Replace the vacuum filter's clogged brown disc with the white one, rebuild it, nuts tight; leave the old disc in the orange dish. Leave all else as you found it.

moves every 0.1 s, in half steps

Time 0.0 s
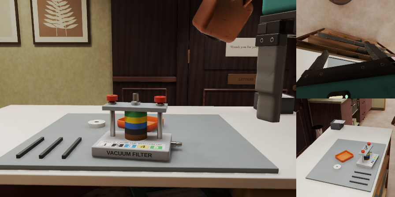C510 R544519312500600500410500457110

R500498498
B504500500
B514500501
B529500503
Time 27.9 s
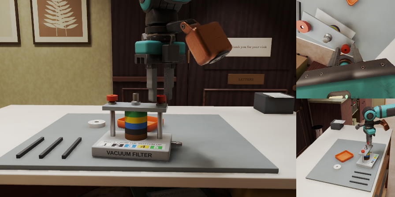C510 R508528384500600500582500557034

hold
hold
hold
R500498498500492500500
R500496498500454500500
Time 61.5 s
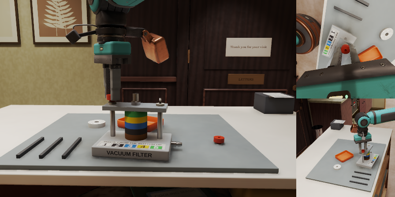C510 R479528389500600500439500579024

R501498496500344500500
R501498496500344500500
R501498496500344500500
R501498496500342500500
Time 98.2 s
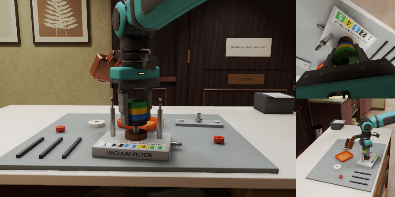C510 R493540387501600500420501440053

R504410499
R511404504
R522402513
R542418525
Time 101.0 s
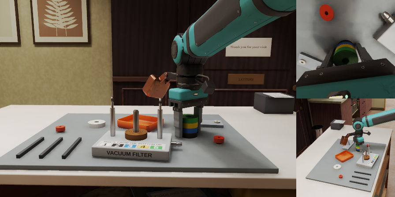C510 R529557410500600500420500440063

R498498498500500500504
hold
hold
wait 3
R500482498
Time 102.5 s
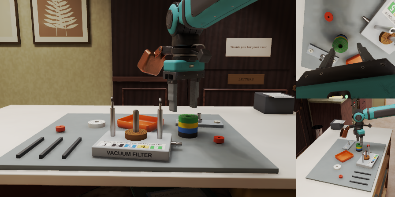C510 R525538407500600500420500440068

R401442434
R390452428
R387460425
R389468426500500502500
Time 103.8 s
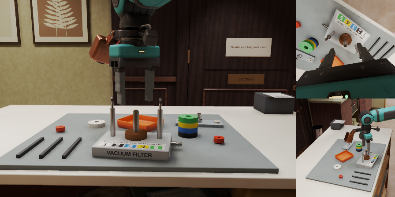C510 R493530387500600500420500440068

R500532498
R500556498
R500572498
R500580498
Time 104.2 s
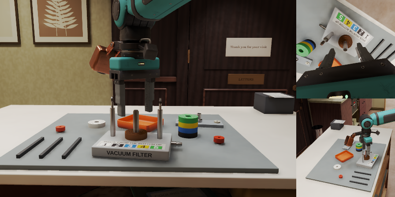C510 R493536387500600500420500440068

R500582498
R500568498
R502554498
hold
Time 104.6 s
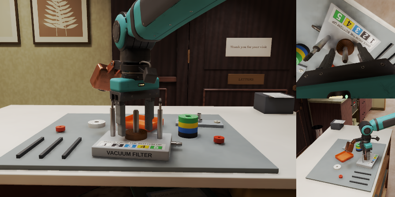C510 R493549387500600500420500440068

R502514498
R500504498
R500500498500500500460
R500498498500500500460
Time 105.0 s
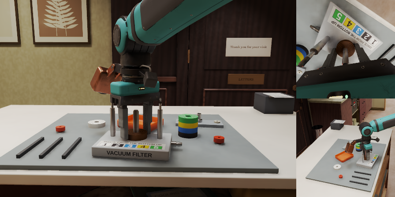C510 R493550387500600500420500440053

R500498498500500500460
R500498498500500500490
R500498498500500500490
R500498498500500500490
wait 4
R500480498
R500462498
R500440498
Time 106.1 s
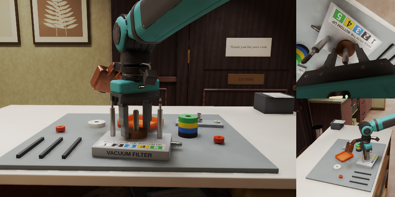C510 R493549387500600499420500440053

R500422498
R500414498
R500408498
R501416504
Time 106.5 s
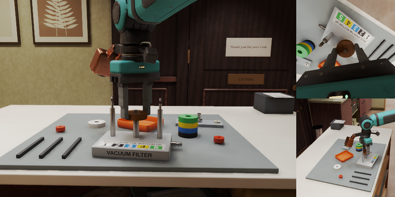C510 R493536387500600500420500440053

R501428515
R503450544
R504470577
R506496609
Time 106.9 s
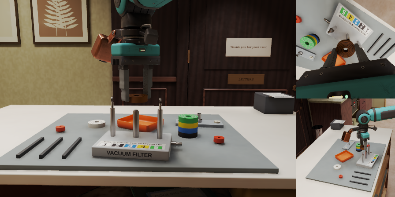C510 R494528394500600500420500440053

R506508630
R506516640
R507522642
R508534639
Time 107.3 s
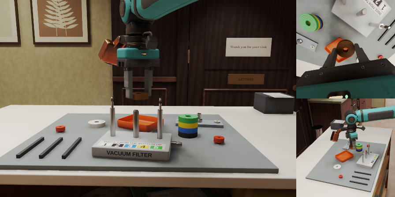C510 R494531415500600499420499440053

R506544626
R507550595
R503548562
R502532531
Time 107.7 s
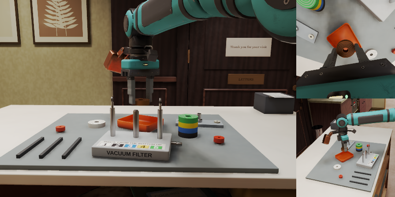C510 R495539430500600499420500440053

R501516513
hold
hold
hold
R498510498
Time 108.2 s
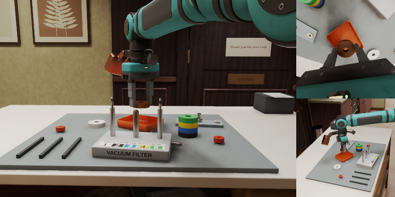C510 R495540431500600500420500440053

R498526498
R498550498
R499566496
R499566496
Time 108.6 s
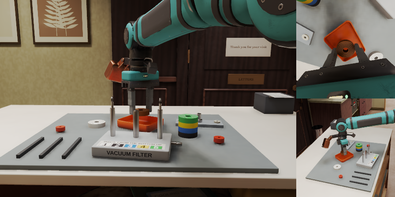C510 R495548431500600500420500440053

R499556496
R498540498
R500530498
hold
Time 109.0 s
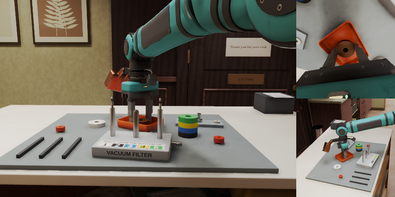C510 R495555431500600500420500440053

hold
hold
hold
R498498498500500500510
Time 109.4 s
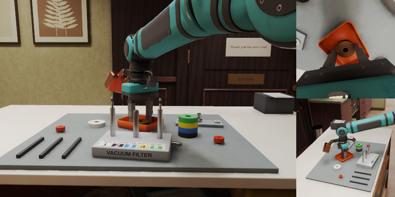C510 R495556431500600500420500440054

R498498498500500500503
hold
hold
R500498498500500500505
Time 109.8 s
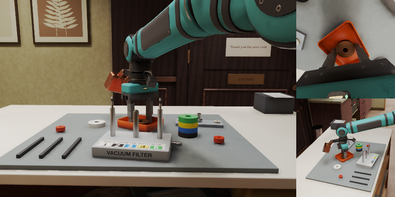C510 R495556431500600500420500440056

hold
hold
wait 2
R501480496
R498466498
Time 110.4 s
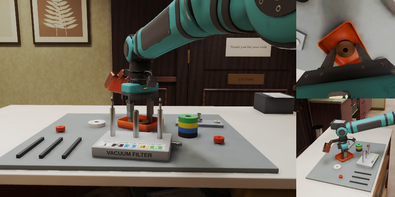C510 R495555431500600499420500440061

R490454498
R476454499
R447462501
R416468501
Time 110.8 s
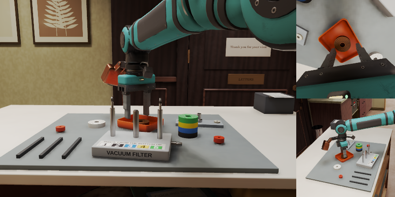C510 R492549431500600499420500440061

R385474503
R369482503500500500509
R363490502
R369498501
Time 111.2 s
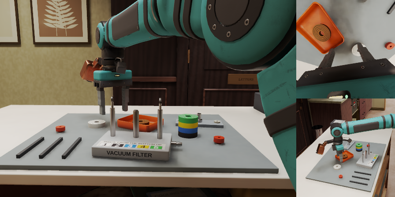C510 R471546432500600499420500440070

R394510500
R424518501
R459516500
hold
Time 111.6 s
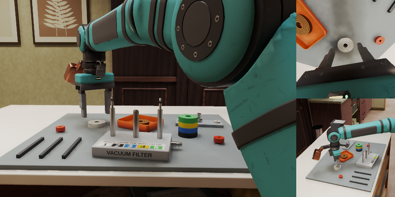C510 R459549432500600499420500440070

R494502499
hold
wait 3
R504496499
hold
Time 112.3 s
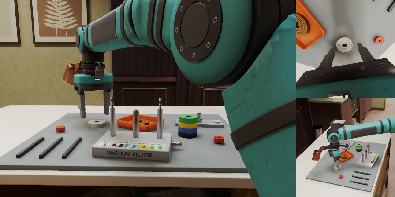C510 R459549432500600500420500440070

hold
hold
hold
R504514499
R506530499
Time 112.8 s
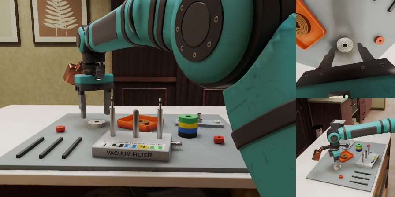C510 R459550433500600500420500440070

R506542499
R504542499
R502528498
hold
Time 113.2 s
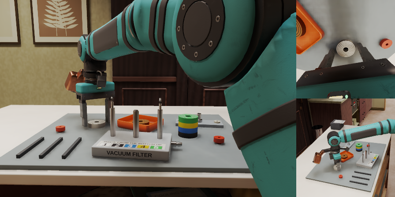C510 R460556433500600500420500440070

R500504498
R500500498500500500460
R500498498500500500460
R500498498500500500460
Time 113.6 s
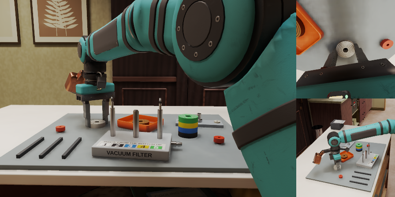C510 R460557433500600499420500440049

R502496498502500500460
R502498498502500500490
R502496498500500500490
R500498498500500500490
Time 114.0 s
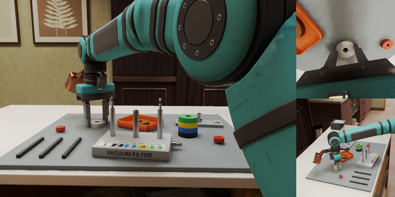C510 R460557433500600500420500440049

hold
hold
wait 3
R500480498
R503462495
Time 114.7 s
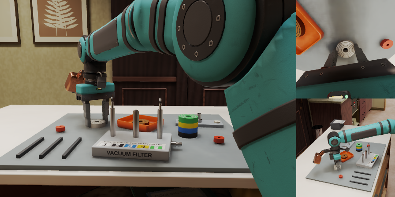C510 R460556433500600500420500440049

R509430486
R520408473
R531392457
R543388442
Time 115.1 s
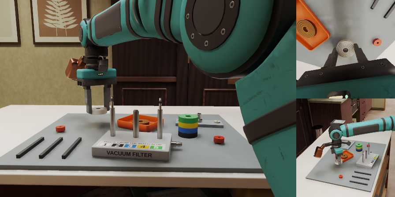C510 R462545430500600500420500440049

R554392426
R561400415
R566410408
R571420403
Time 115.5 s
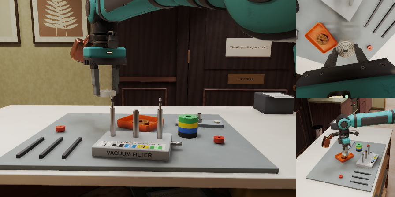C510 R472528416500600500420500440049

R575432397
R577442394
R580460390
R578478392
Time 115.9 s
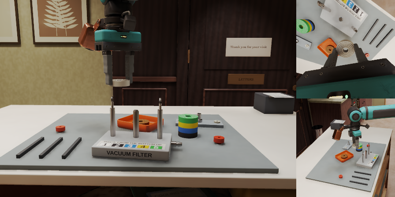C510 R483520400500600500420500440049

R571504403
R558528418
R541548441
R526560463
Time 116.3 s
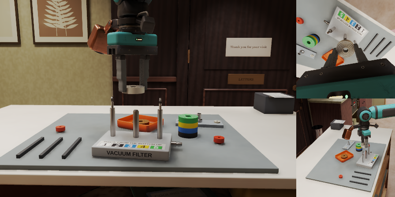C510 R492524388500600500420500440049

R515556479
R508544489
R503526495
hold
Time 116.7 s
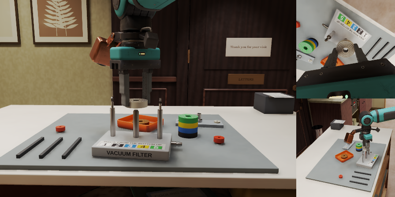C510 R493531387500600500420500440049

R500502498
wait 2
R500504498
R500512498
R500522498
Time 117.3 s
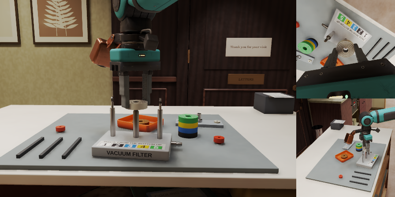C510 R493532387500600500420500440049

R500526498
R500534498
R500542498
R500550498
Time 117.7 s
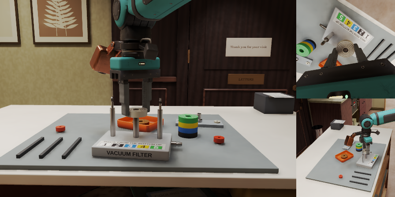C510 R493537387500600500420500440049

R500554498
R500554498
R500552498
R500544498
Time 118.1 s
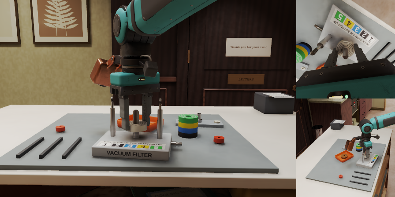C510 R493546387500600500420500440049

R502534498
R502522498
hold
hold
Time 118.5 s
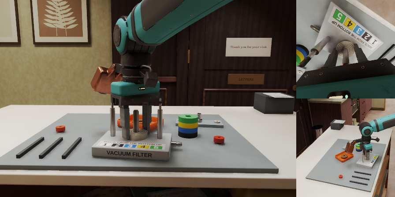C510 R493550387500600500420500440049

R500502498
hold
hold
R500498498
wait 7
R500498498500500500510
R500498498500500500503
R500498498500500500514
hold
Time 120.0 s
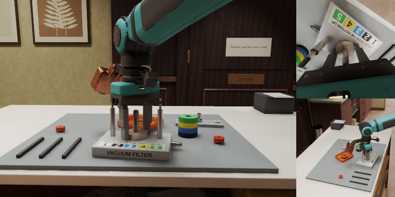C510 R493550387500600500420500440064

hold
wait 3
R500482498
R500462498
R500430498
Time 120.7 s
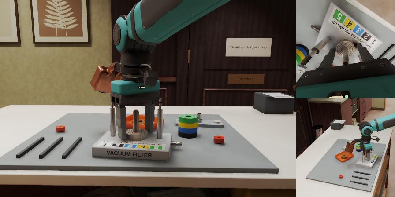C510 R493549387500600500420500440068

R500408498
R502402500
R507414504
R526436514
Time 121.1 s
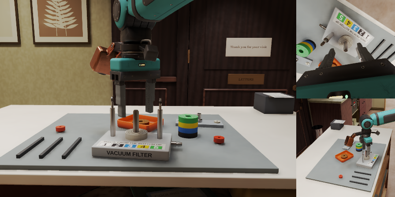C510 R493535387500600500420500440068

R549456529
R578474549
R601488564
R617500574
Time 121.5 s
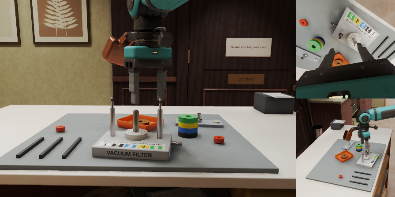C510 R503530393500600500420500440068

R623510577
R621524574
R610534570
R587540553
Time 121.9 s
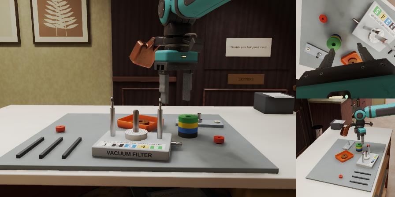C510 R521533405500600500420499440068

R560540535
R533530517
hold
hold
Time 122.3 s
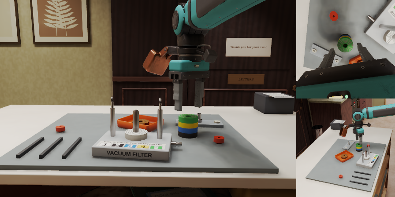C510 R529538409500600500420500440068

hold
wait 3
R496496497
hold
hold
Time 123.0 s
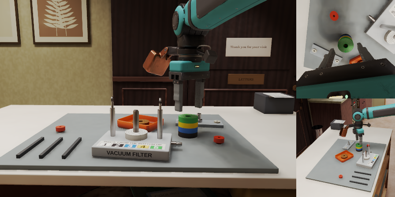C510 R529539409500600500420500440068

hold
hold
R500512498
R500526498
R500548498
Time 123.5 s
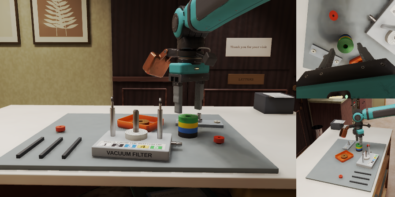C510 R529541409500600500420500440068

R498564500
R498572500
R498574498
R500562498
